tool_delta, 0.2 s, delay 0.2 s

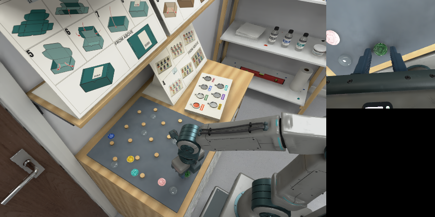R 62 733 317, 0 100 -1, 79 1 62, 37. Base. Camera 763, -3 76 65, 100 4 0

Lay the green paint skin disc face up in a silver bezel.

R500500511 B500500500
